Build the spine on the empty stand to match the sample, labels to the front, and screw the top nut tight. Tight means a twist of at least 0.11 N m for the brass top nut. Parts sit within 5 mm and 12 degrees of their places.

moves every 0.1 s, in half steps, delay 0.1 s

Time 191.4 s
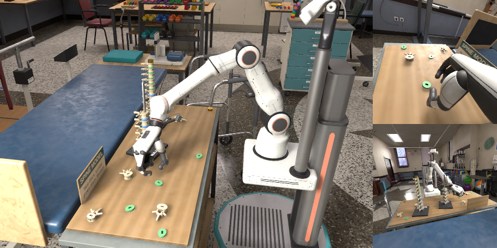C528 R467707536524594475427500431020t524537655i524596656m509561605r486557594l470555585e562596590

R508504493500496500500
R513512482500494500500
R516526475500492500500
R517536473500490500500
R513536482
R508528493t500503500i500497500
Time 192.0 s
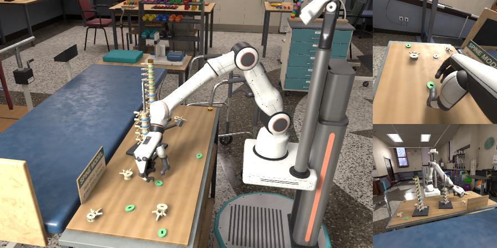C528 R470714531526594477432501426020t524537655i524596656m509561605r486557594l470555585e558598588

R503516500t501505500i501495500
R502504501
Ri500495500
Rt500501500i500495500
Rt500501500i501495500
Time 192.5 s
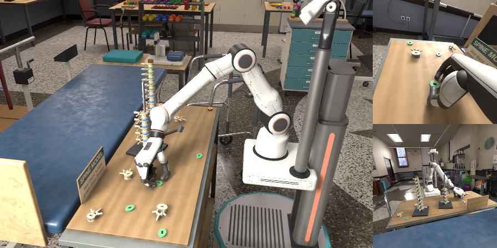C528 R471717530525594477432500426012t525542655i525590657m509561605r486557594l470555585e557599588

Rt500503500i501495500
Rt500504500i501495500
Rt500501499i500498499l500500499
Rt500503497i500496497m500500497r500501497l500501497
Rt501506496i501495496m500500495r500500496l501500496
